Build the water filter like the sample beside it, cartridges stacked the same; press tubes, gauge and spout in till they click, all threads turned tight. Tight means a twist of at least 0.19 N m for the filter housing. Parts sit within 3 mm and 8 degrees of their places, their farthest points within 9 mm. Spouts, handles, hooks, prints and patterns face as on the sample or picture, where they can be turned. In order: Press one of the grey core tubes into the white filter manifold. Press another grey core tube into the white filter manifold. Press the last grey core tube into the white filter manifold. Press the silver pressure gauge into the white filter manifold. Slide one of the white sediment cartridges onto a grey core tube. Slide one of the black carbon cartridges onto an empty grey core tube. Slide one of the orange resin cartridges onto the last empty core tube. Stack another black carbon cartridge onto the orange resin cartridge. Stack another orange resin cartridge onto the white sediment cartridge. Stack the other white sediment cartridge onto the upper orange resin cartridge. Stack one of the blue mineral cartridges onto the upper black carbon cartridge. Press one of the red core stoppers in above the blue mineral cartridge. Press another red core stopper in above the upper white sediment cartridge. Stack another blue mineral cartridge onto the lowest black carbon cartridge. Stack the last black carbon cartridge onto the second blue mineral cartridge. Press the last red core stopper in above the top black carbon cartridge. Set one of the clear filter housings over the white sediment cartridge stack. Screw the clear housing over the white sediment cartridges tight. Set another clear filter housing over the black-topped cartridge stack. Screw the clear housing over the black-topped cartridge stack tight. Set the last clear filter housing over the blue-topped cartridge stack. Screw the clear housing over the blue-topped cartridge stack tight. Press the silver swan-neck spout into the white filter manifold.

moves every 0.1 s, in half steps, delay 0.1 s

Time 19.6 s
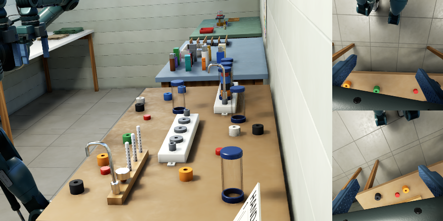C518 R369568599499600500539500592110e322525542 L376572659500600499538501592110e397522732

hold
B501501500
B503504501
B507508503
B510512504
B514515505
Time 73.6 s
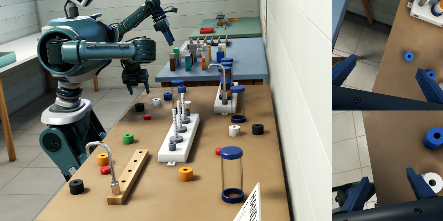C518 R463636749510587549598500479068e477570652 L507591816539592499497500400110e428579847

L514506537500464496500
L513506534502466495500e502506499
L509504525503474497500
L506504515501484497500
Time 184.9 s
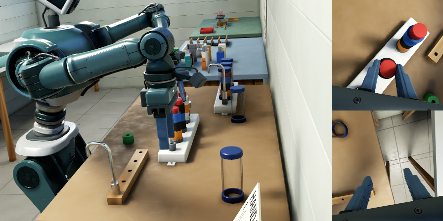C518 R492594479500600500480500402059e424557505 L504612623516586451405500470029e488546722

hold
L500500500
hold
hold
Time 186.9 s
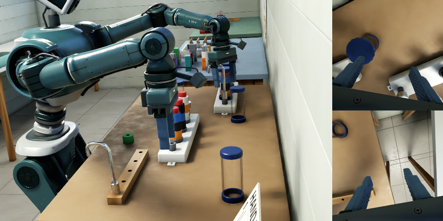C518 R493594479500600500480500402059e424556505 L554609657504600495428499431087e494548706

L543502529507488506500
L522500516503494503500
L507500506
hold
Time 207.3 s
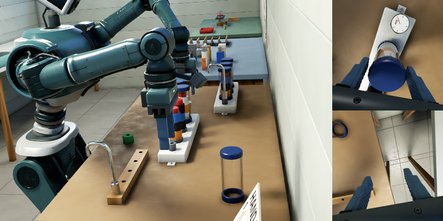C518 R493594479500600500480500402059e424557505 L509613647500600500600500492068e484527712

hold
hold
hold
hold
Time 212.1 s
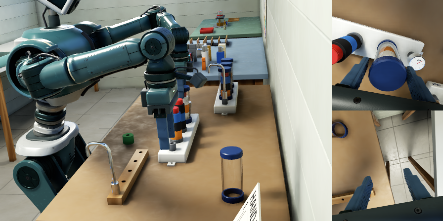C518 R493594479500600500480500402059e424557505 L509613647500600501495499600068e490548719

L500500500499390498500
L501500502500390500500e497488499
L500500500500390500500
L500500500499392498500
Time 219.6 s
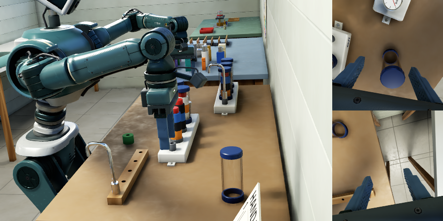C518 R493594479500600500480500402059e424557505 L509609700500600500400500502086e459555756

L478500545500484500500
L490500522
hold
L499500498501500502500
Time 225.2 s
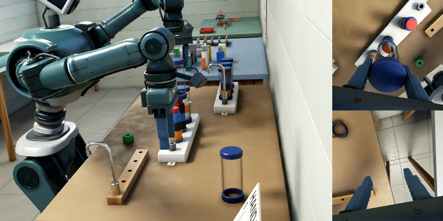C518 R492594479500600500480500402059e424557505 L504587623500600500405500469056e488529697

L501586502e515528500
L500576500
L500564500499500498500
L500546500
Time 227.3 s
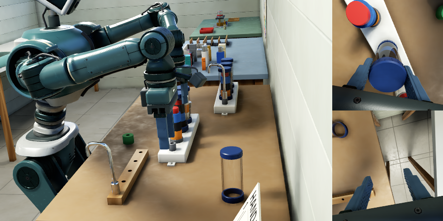C518 R492594479500600500480500402059e424557505 L503612623501600499451501587056e495545698

L504504498503606503500
L504504498503606503500
L504504498503606503500e503510497
L504504498503606501500
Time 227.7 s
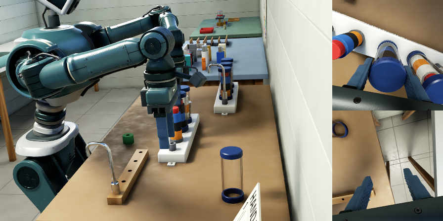C518 R492594479500600500480500402059e424557505 L503612624500600499536501593056e495548698

L504504498503604501500
L503504497503606501500
L503504497502598499500
L503504497502562499500
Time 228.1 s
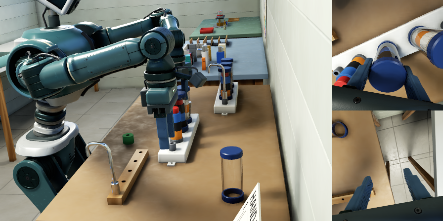C518 R492594479500600500480500402059e424557505 L503612624500600500590500543056e496551699

hold
hold
hold
L502500499500500500500
hold
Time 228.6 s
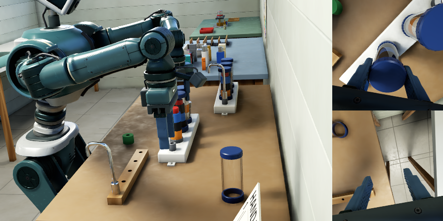C518 R492594479500600500480500402059e424557505 L503612624500600500594500535056e496551699

hold
hold
L500500500
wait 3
L500500500500500500512
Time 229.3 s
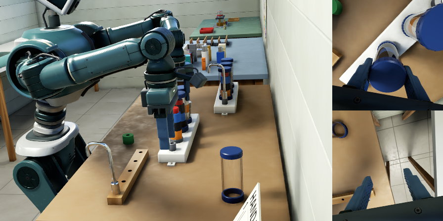C518 R493594479500600500480500402059e424557505 L503612624500600500594500535056e496551699

hold
hold
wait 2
L502500499
L503500497502492499500
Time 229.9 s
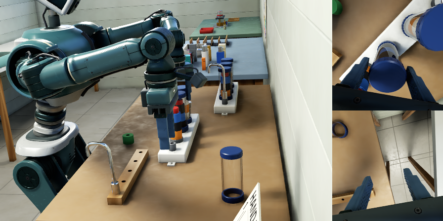C518 R493594479500600500480500402059e424557505 L504612624500600500594500535068e496551699

L503500497502452499500
L501500497499412498500
L500500500499394498500
L499500503500390500500e496484502
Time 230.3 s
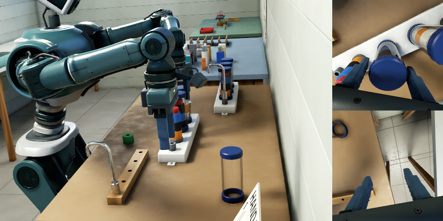C518 R493594479500600500480500402059e424557505 L504612623500600500563500578068e496550698

L500500500500390500500
L502500499499392498500
L500500500499390498500
L500500500499390498500e496482500
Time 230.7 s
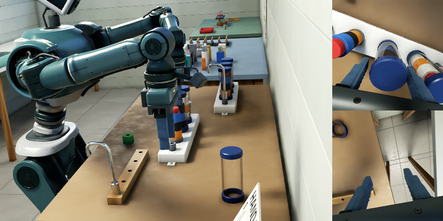C518 R493594479500600500480500402059e424557505 L504612623500600500476500597068e495547698

L500500500500392500500
L500498500500392500500
L500500500500392500500
L500500500501390497500e494480496
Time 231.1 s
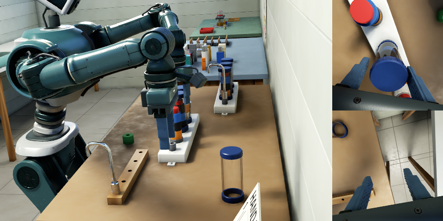C518 R493594479500600500480500402059e424557505 L504612623499600500413500549068e495544697

L500500500501392497500
L500500500499390498500
L500500500500392500500e494480496
L500500500500390500500
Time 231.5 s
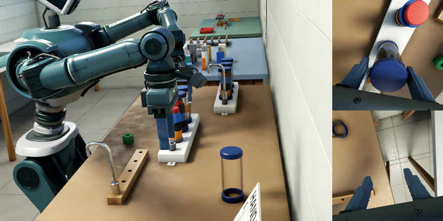C518 R493594479500600500480500402059e424557505 L504612623500600500405500470068e493540696

L500500500499392498500
L500500500499392498500
L500498500500392500500e489474490
L500500500500392500500
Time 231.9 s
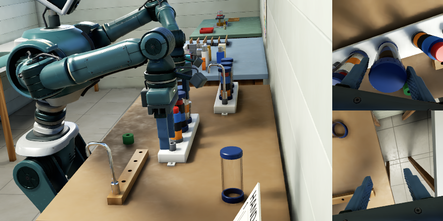C518 R493594479500600500480500402059e424557505 L504612623500600500448499415068e492535695

L500500500501392497500
L500500500501392497500
L500500500500392500500
L500500500500392500500
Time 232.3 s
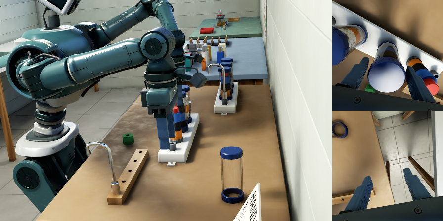C518 R493594479500600500480500402059e424557505 L504613623500600500525500403068e489530692

L500498500499390498500e484468483
L500498500499392498500
L500498500500392500500
L500500500500402500500
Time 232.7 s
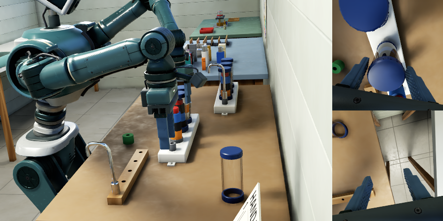C518 R493594479500600500480500402059e424557505 L504612623500600500588500453068e486524689

L500500500500442500500
L500500500500480500500
hold
L500500500500500500482
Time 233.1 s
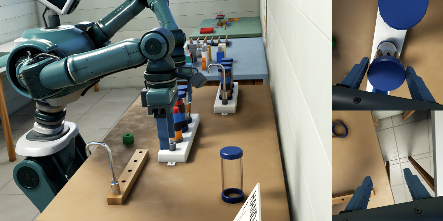C518 R493594479500600500480500402059e424557505 L504612623500600500597500477068e485522687

hold
hold
hold
hold
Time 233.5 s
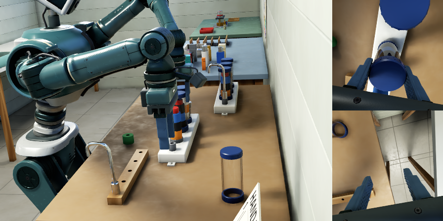C518 R493594479500600500480500402059e424557505 L503612623500600500597500477055e485522687

hold
L504500500500512500493
L504500500500552500500
L504500500500590500500
L504500500500606500504
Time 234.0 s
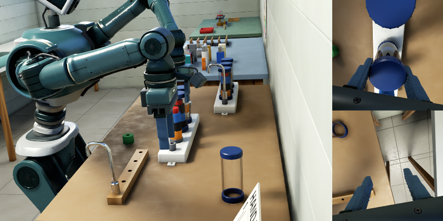C518 R492594479500600500480500402059e424557505 L503612623500600500578500437055e486525689

L504500500500610500500
L504502498501612502500
L504502498501612502500e512524512
L504502498501612502500
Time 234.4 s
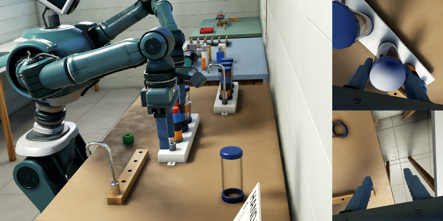C518 R492594479500600500480500402059e424557505 L503612623501600500507500400055e489530693

L504502498501610502500
L504502498501612502500
L504502498501610502500
L504502498501612502500
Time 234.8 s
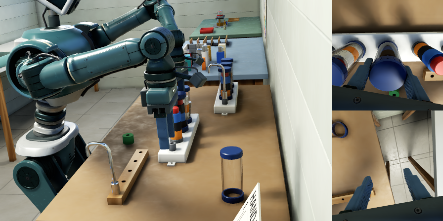C518 R492594479500600500480500402059e424557505 L503612624501600499439500421055e492536696

L504502498501610502500e508520503
L504502498501610502500
L504502498501612502500
L504502498501612502500
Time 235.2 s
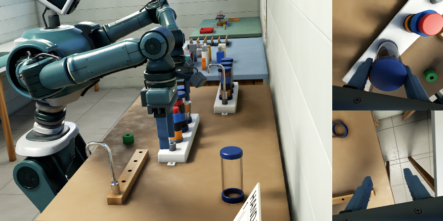C518 R492594479500600500480500402059e424557505 L504612624500600499400500501055e493541697

L504502498501612502500e506518499
L501502497501610502500
L501502497501612502500
L501502497502612504500
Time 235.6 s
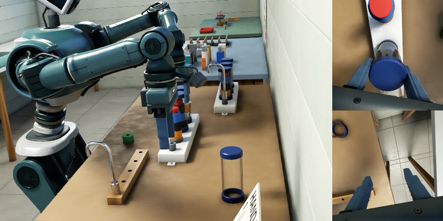C518 R493594479500600500480500402059e424557505 L504612624501600499425501567055e495545698

L502502499503612503500
L502502499503610503500e503512497
L502502499503612503500
L502502499503612503500
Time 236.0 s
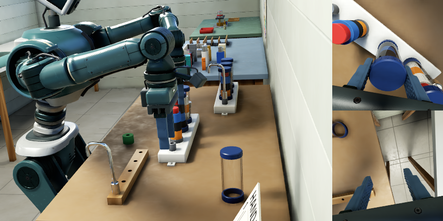C518 R492594479500600500480500402059e424557505 L504613623500600499498501600055e495548699

L502502499503612503500
L502502499503612501500e503508492
L502502499503610501500
L502502499502610499500
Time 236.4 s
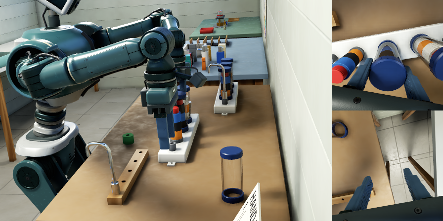C518 R493594479500600500480500402059e424557505 L504613623499600499572501570055e496551699

L502502499502602499500
L502502499502562499500
hold
L502502499502504499500
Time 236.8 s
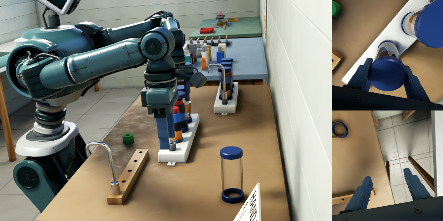C518 R493594479500600500480500402059e424557505 L504613623500600499596501529055e496553699

hold
hold
L502502499502500499513
hold
hold
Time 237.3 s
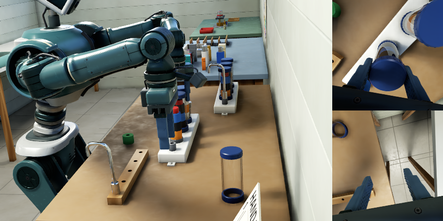C518 R493594479500600500480500402059e424557505 L504613623500600499596500529065e496553699

hold
L501500502502490499500
L501498502500450500500
L500498500499412498500e497484499
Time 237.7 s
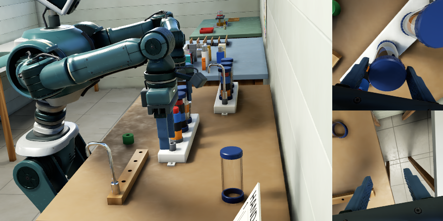C518 R493594479500600500480500402059e424557505 L504613623500600500590500543068e496552698

L500498500499394498500
L500498500500392500500
L500500500500388500500
L500500500499390498500e497484497
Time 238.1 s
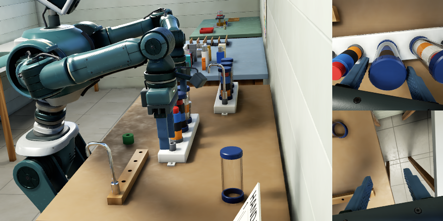C518 R493594479500600500480500402059e424556505 L504613623500600500521500598068e496549698

L500500500499392498500
L500500500500390500500
L500500500500388500500
L500500500499390498500e494478496
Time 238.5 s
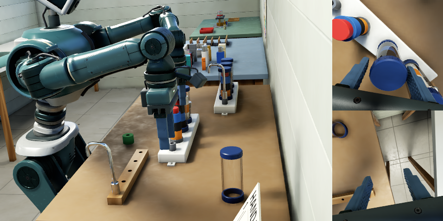C518 R493594479500600500480500402059e424557505 L504613623500600500442500582068e495547698

L500500500499390498500
L500500500500390500500
L500500500500390500500
L500500500500392500500
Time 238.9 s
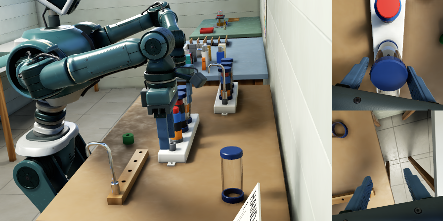C518 R493594479500600500480500402059e424557505 L504613623500600500403500523068e494543697

L500498500501392497500e492476492
L500500500501392497500
L499500498499390498500
L500500500500390500500
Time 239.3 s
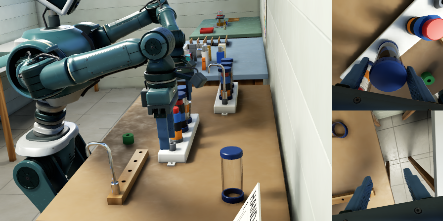C518 R493594479500600500480500402059e424557505 L504613623500600500417500444068e493538696

L500498500500392500500e492476491
L500500500499390498500
L500500500499390498500
L500500500500390500500
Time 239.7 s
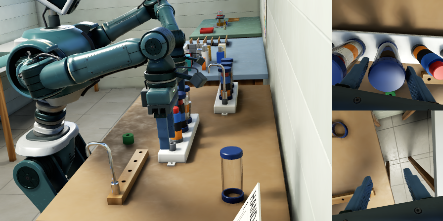C518 R493594479500600500480500402059e424557505 L504613623500600500494500400068e491533694

L500498500500392500500e487472486
L500500500499390498500
L500500500501390497500
L500500500500390500500
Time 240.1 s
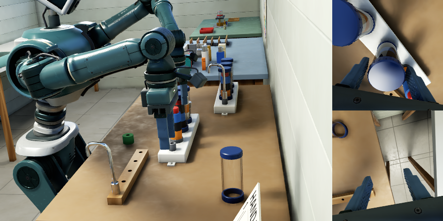C518 R493594479500600500480500402059e424557505 L504613623501600500569500428068e488528691

L500498500500392500500
L501500502500402500500
L500500500500440500500
hold
